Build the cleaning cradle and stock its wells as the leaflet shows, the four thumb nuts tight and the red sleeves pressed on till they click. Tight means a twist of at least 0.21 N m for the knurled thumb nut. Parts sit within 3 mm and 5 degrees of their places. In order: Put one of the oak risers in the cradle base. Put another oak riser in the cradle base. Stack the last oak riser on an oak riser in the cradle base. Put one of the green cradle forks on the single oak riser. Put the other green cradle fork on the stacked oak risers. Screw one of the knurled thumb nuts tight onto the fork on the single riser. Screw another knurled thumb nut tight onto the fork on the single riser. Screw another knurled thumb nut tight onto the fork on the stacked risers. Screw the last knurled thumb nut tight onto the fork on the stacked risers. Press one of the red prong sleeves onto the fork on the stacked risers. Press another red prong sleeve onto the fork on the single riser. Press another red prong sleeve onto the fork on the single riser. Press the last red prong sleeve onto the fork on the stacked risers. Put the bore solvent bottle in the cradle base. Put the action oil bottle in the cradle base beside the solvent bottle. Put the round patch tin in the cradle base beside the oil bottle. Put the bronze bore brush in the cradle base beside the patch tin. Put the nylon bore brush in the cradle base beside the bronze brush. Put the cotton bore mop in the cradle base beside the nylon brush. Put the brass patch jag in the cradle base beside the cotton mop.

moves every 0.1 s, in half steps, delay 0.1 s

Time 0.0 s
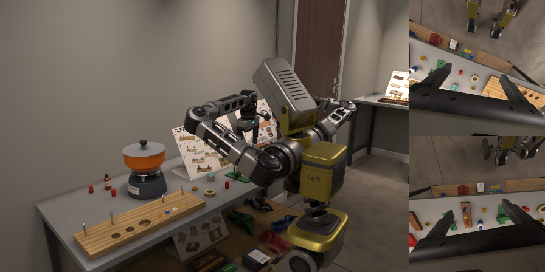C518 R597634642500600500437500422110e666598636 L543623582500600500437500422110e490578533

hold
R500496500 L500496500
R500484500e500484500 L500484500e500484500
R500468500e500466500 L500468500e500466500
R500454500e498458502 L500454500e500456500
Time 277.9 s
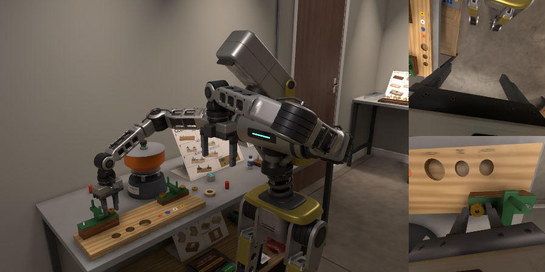C518 R401672536500600500448500415039e448588583 L508598486500600500568500427110e549552428

R500500500500390498500
R500500500500390500500
R500500502500390500500e500494500
R500500502500388500500
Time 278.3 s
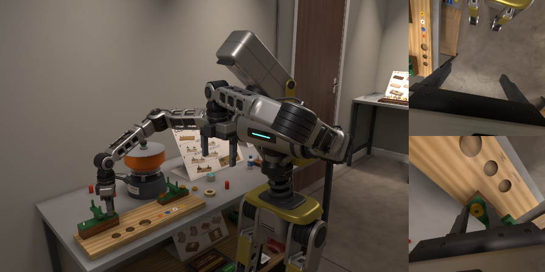C518 R401671535500600500528500404039e448589583 L508598486500600500568500427110e549552428

R498500498500390500500
R500502500500390500500
R500500500500390500500
R500500502500390500500e498500498
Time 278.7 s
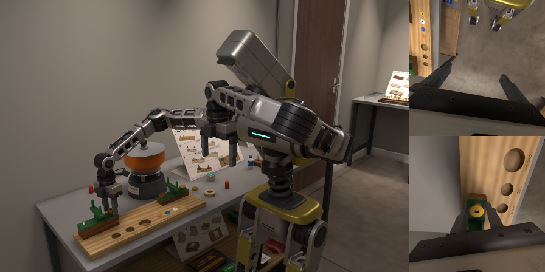C518 R401672535500600500594500466039e448590583 L508598486500600500568500427110e549551427

R500500500500390500500
R500498498500390500500
R500500500500390500500
R500500502500390500500e498500498
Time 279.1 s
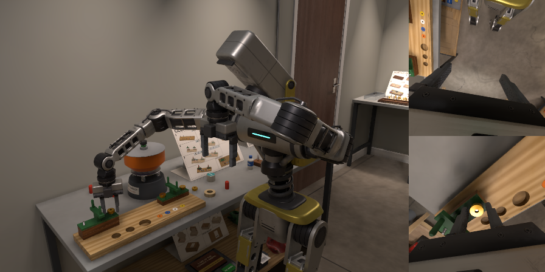C518 R401671535500600500593500537039e448590583 L508598486500600500568500427110e549552428

R500500502500390500500
R500500498500390500500
R500500500500390500500e500498500
R500500500500392500500
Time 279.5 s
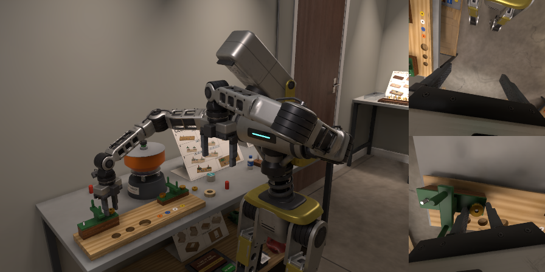C518 R401672535500600500535500594039e448590583 L508598486500600500568500427110e549552428

R500500500500408500500
R500500500500430500500
R498500500500460500500
R500500500
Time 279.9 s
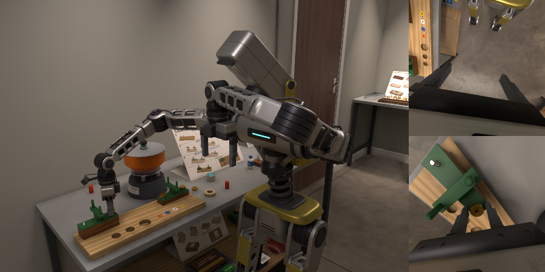C518 R401671535500600500468500595039e448590583 L508598486500600500568500427110e549552428

hold
R500500500500500500461
R500500500
hold
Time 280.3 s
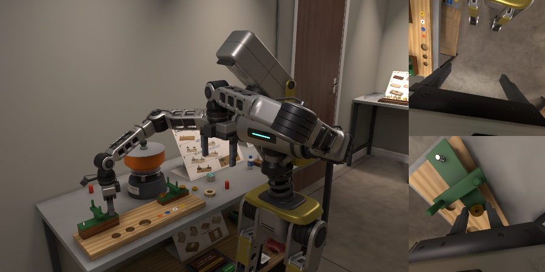C518 R401671535500600500462500592035e448590583 L508598486500600500568500427110e549552428

hold
R500500500500506500500
R500500500500528500500
R500500500500556500500
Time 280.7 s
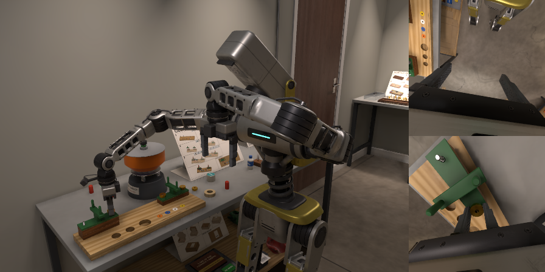C518 R401671535500600500463500593028e448590583 L508598486500600500568500427110e549552428

R500500500500582500500e497494496
R500500500500600500500
R500500500500608500500
R500500500500610500500
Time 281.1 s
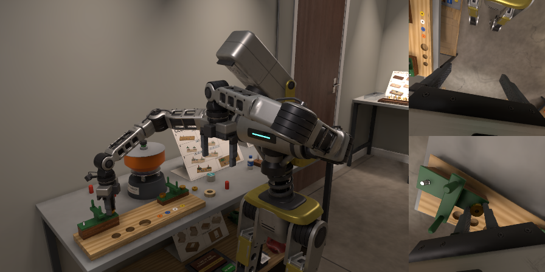C518 R401672535500600500520500598028e448590583 L508598486500600500568500427110e549552428

R500500500500610500500e497496496
R500500500500612500500
R500500500500612500500
R500500500500610500500
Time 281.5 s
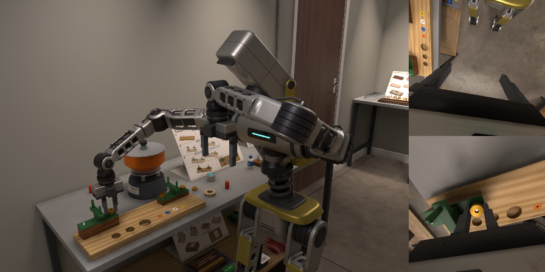C518 R401672535500600500591500542028e448589583 L508598486500600500568500427110e549552428

R500500500502610500500
R500500500502610500500e500496498
R500500500500610502500
R500500500500610502500
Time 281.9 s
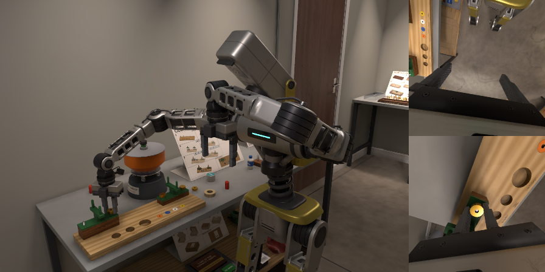C518 R401672535500600500596500471028e448589583 L508598486500600500568500427110e549552428

R500500500500610500500e497496496
R500500500500610500500
R500500500500610500500
R502500500500610500500
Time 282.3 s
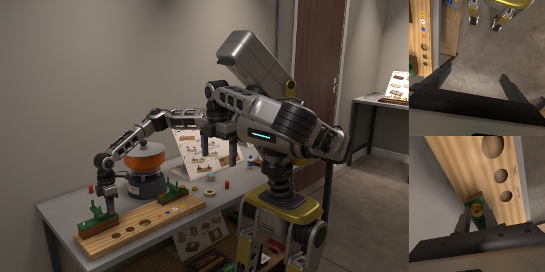C518 R401672535500600500543500410028e448589583 L508598486500600500568500427110e549551428

R502500500502612500500e500496498
R502500500500612500500
R500500500500610500500
R500500500500610500500e497496496
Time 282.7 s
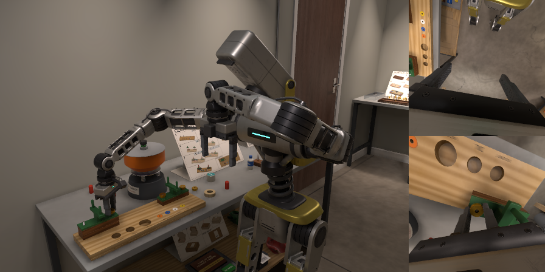C518 R401672535500600500462500408028e448589583 L508598486500600500568500427110e549551428

R500500500500610500500
R500500500500610500500
R500500500500610500500
R500500500500608500500e497496496
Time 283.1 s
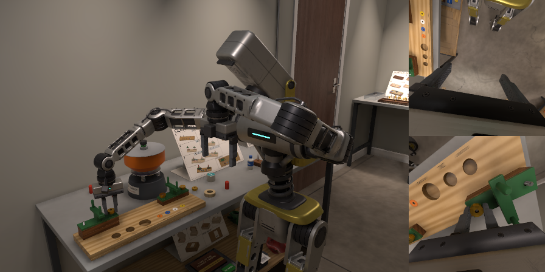C518 R401672535500600500406500466028e448588583 L508598486500600500568500427110e549552428

R500500500500592500500
R500500500500570500500
R500500500500540500500
hold
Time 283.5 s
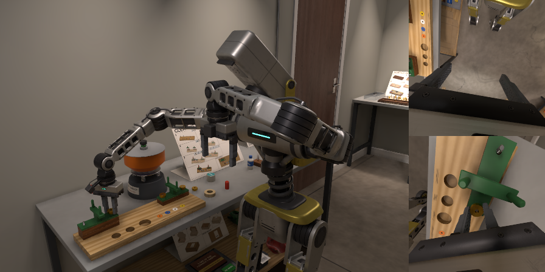C518 R401672535500600500406500533028e447588582 L508598486500600500568500427110e549551428

hold
hold
R500500500500500500511
hold
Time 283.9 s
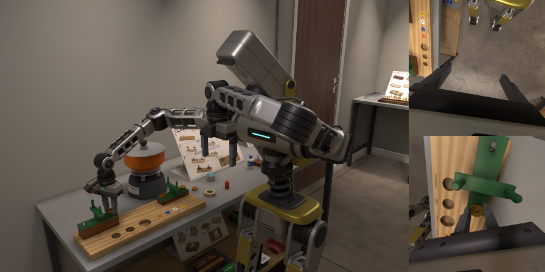C518 R401672535500600500408500538028e447588582 L508598486500600500568500427110e549551428

hold
hold
R500500500500484500500
R500500500500454500500
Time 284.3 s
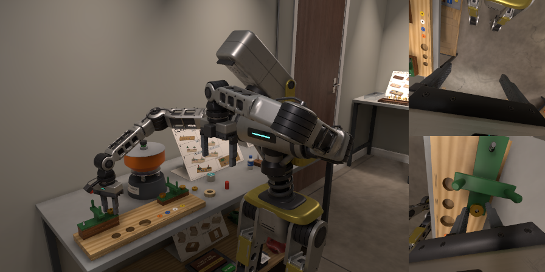C518 R401672535500600500407500537039e447588582 L508598486500600500568500427110e549551428

R500500500500426500500
R500502500500406500500
R500502500500394500500e497496496
R500500500500390500500
